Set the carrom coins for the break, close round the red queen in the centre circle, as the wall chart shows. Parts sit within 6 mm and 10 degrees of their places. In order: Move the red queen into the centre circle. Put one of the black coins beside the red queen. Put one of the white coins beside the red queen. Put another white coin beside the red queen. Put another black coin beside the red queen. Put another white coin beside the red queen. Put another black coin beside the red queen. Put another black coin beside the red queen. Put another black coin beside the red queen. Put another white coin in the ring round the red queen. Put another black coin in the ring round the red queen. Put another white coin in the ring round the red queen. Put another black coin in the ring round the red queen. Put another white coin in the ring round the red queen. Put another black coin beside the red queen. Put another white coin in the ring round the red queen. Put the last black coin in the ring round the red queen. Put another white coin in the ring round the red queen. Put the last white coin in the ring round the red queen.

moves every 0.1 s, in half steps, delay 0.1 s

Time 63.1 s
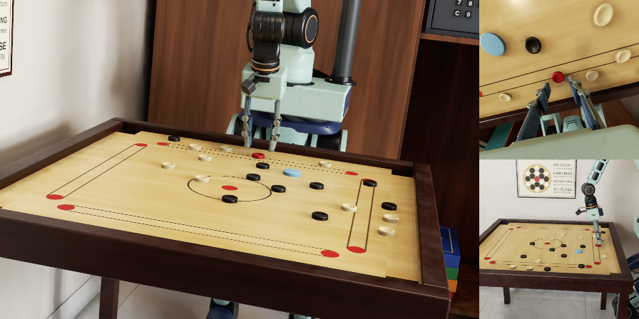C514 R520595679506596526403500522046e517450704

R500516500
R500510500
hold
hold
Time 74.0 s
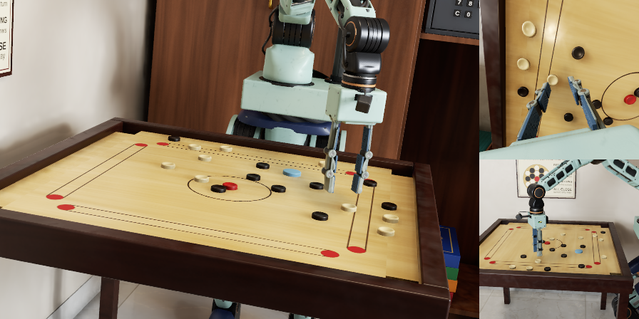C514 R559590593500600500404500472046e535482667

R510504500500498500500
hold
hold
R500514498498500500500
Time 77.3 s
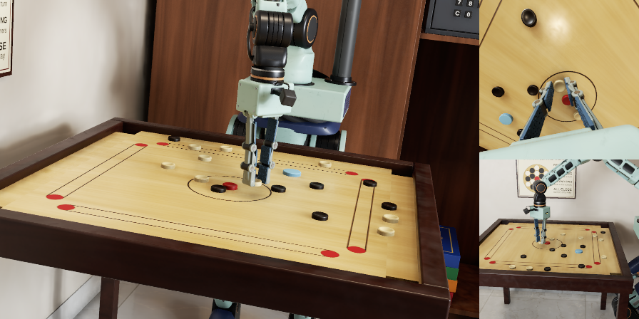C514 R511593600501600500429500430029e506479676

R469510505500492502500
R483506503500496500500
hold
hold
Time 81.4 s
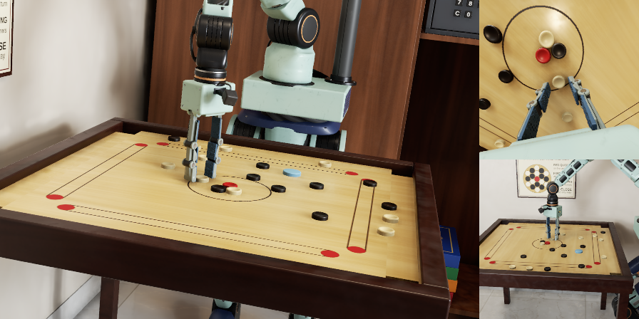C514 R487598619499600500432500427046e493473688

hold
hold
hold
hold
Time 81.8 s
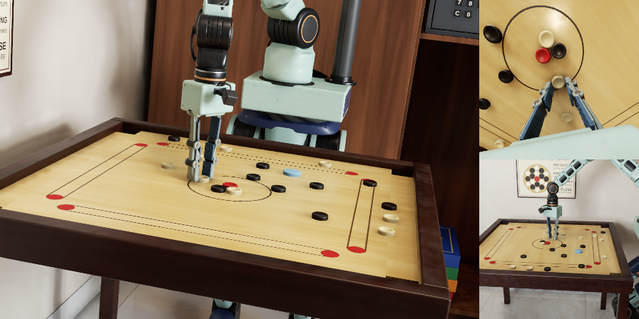C514 R487598619499600500432500427030e493473688

hold
R500498500500500500494
R500484500
R500472498
R507476491
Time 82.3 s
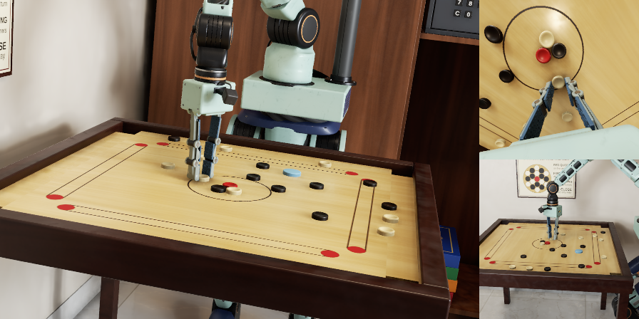C514 R487595619499600500432500427029e494472689

R517490484
R523500479
R523502479
R517502484
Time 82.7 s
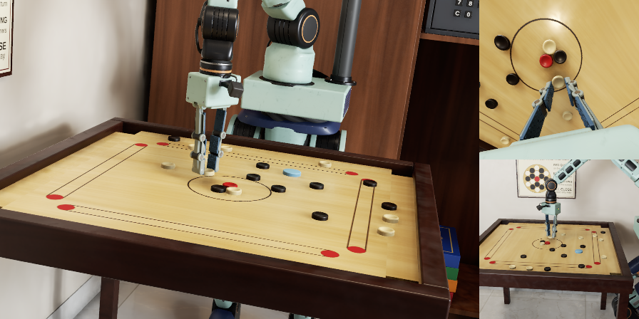C514 R491593616499600500432500427029e496473686

R510502489
R505502497498500498500
hold
R500500500
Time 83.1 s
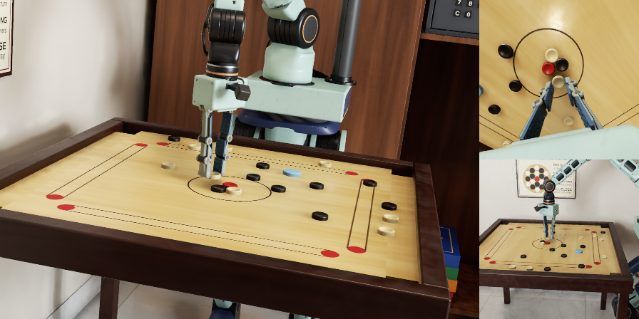C514 R493594614500600500432500427029e496473686

hold
hold
hold
R500510500502500502500
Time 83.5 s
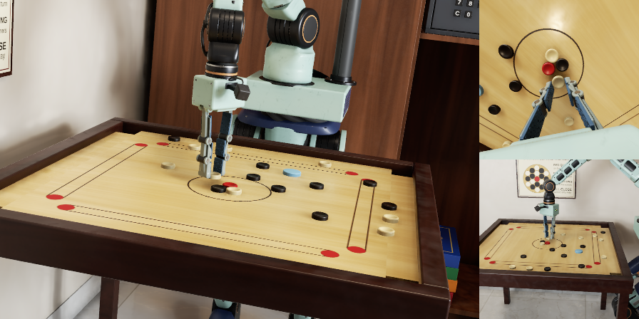C514 R493594614500600500432500427029e496473686

R500520500
R501520496
R501512496
R503506496500500500500
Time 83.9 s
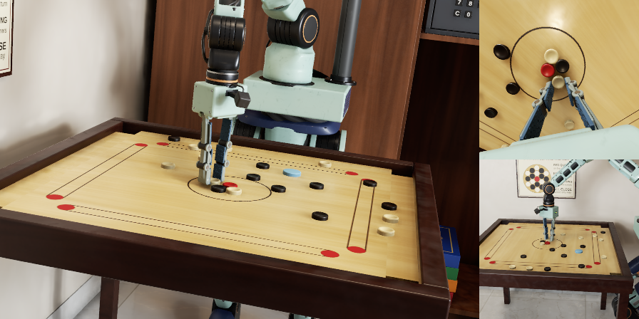C514 R493597613499600501432500427029e496475684

R502502498500500500516
hold
hold
hold
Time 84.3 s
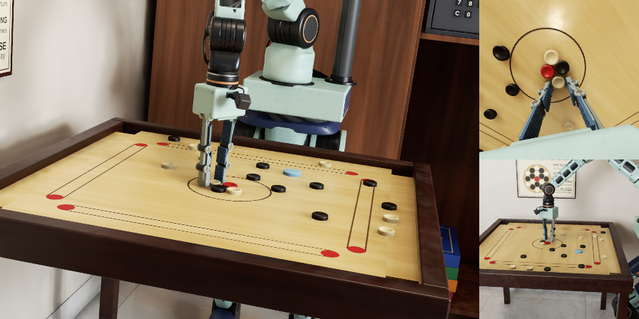C514 R493598613499600501432500427041e496476683

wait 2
R500498500
R500484500
R499470504500502500500
R492470523500508500500
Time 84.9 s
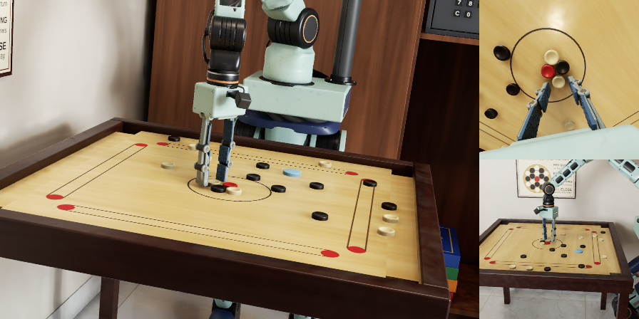C514 R493595613499600501432500427045e497474685

R484480548500516500500
R478482574500524500500
R474480589500528500500
R471482597500532500500
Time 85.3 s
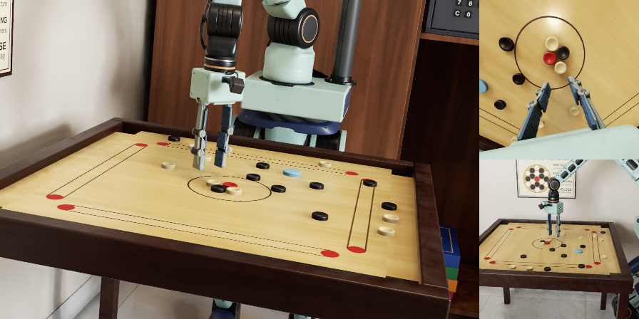C514 R490590625499600500422499437045e498464695

R473484597502532498500
R473488597502532498500
R470490599502534500500e507464560
R470492599502532500500e509468558
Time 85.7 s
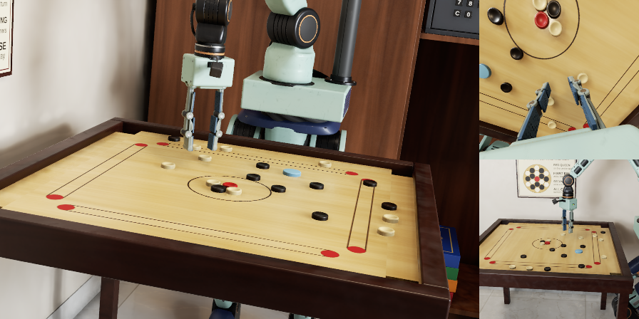C514 R484588644500600500411500455045e499456705

R473494595502532500500
R473498597500532500500
R471502597500532498500
R471504597502532498500
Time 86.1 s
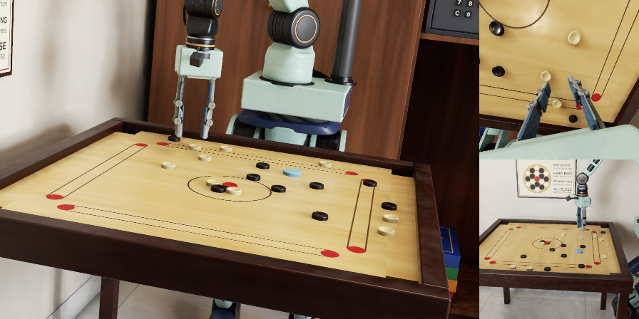C514 R477586669499600500402499482045e503448721

R473506595502532500500
R473508595502532500500
R473510595502530500500
R477512583502526500500
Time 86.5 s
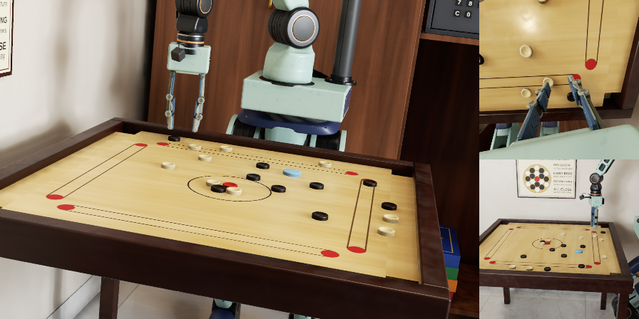C514 R471588690500600500400500507045e505446729

R480510564500522500500
R487508543502516500500
R492506525502508500500
R496502512
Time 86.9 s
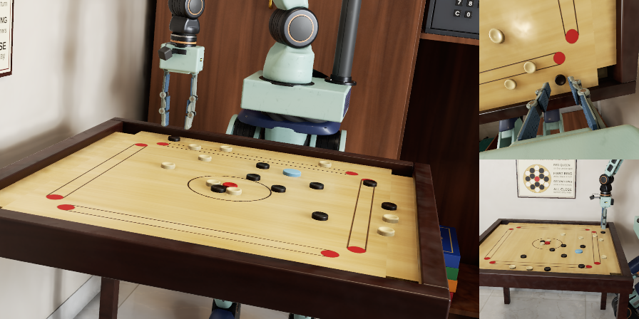C514 R468590702500600500402500521045e504446732

R499500504
hold
hold
R500518500500502500500
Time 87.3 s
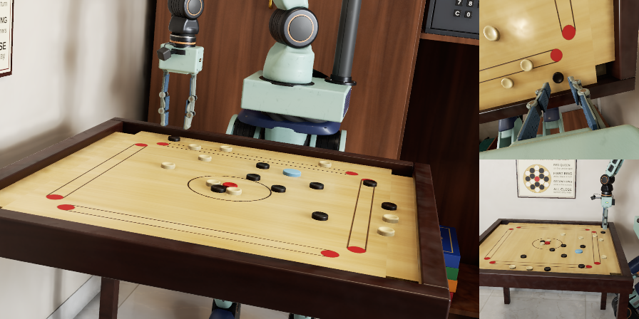C514 R468590703500600501402500522045e504446732

R502532500
R502534498
R502524500498500502500
R500516500
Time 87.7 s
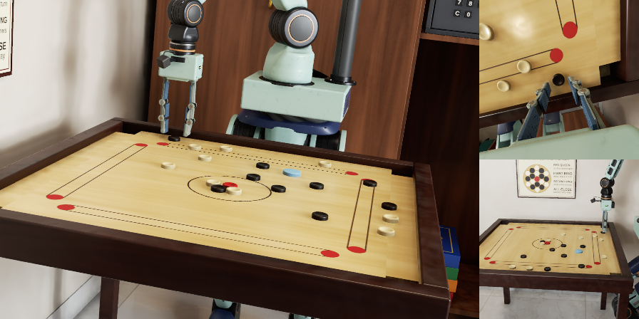C514 R468596703500600500403500523045e499448729

R498508500
R498504500
R500502500
hold
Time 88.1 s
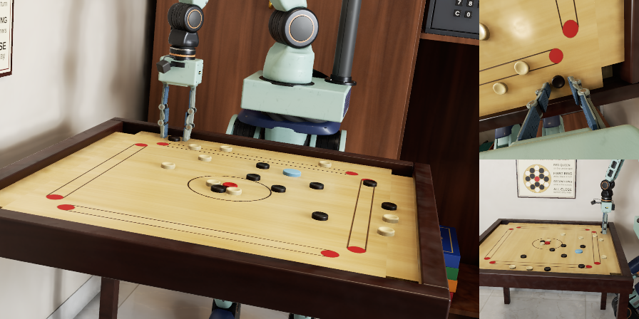C514 R468598703500600500403500523045e498449728

R500500500500500500480
hold
hold
hold
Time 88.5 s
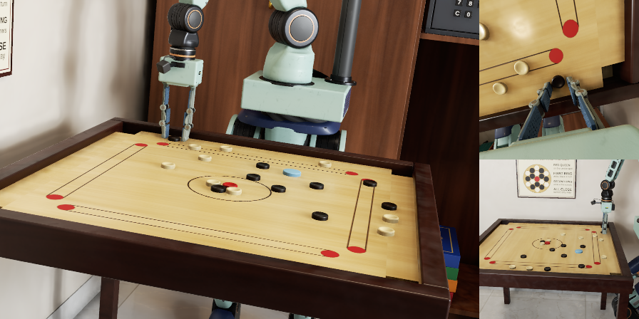C514 R468598703500600500403500523033e498449728

hold
hold
R500498500500500500495
R500484500
R503472496
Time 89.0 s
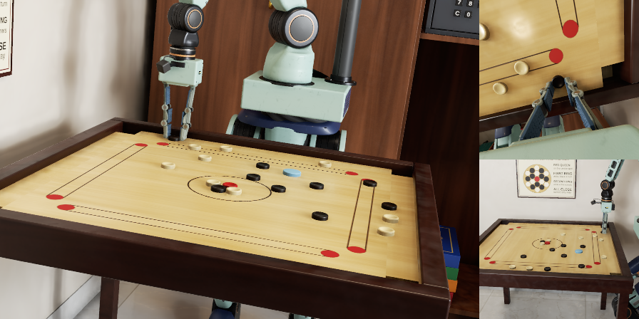C514 R468597703500600500403500523029e499448729

R510472475
R518480450
R530484426
R539484407
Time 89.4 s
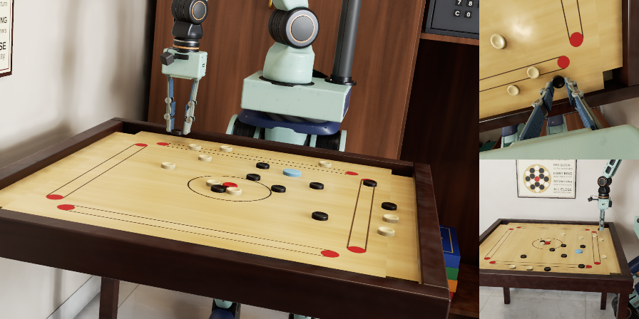C514 R472591693499600500403499523029e504446727

R540486399
R540488399
R540492399
R540496397e495518455
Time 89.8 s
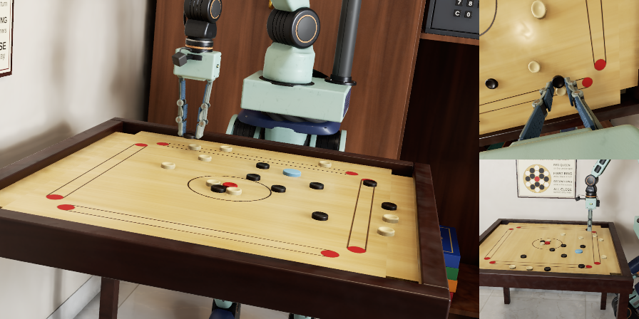C514 R480589671499600500403499523029e507448717

R540500399
R540502399
R540504399
R540508399
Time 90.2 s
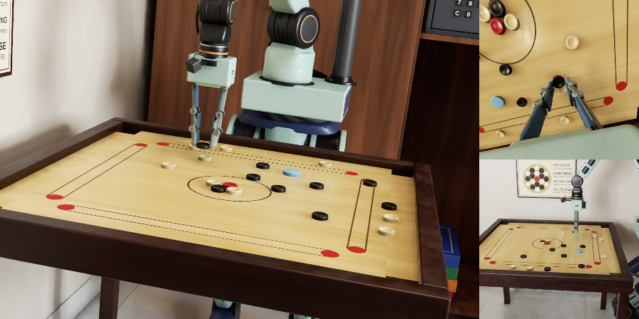C514 R488589651499600500403499523029e506452708

R540512399
R539516403
R534516414
R527514431
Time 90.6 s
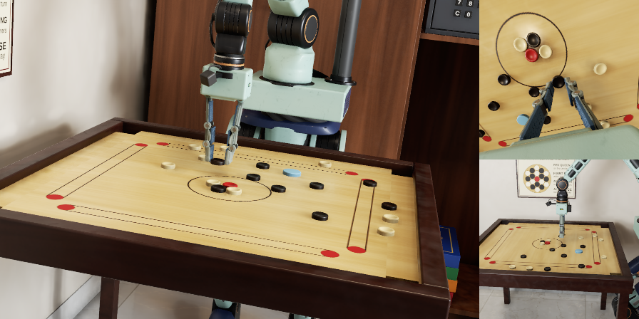C514 R497592627499600501403499523029e508462690

R517510456
R510508475
R504504488
hold
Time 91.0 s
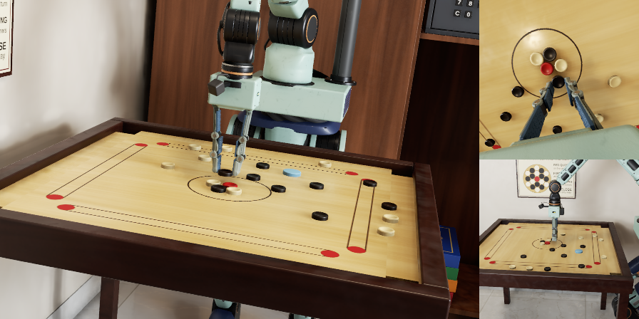C514 R500594620499600500403499523029e509466686

hold
hold
R502510500502500498500
R502520500
R503518496
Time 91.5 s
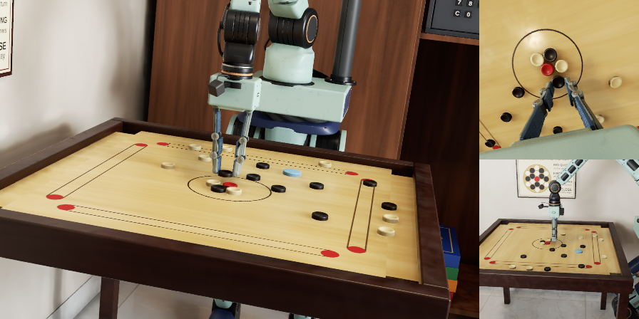C514 R500595620500600501403500523029e508467685

R501510494
R499506496
R498504498500498500517
hold
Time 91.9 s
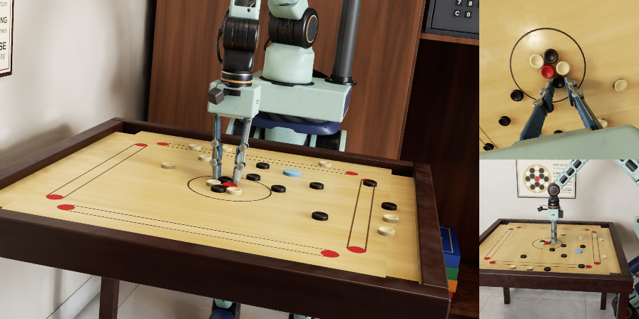C514 R500598619500600501403500523029e508468683

hold
hold
R500498500
R500484502
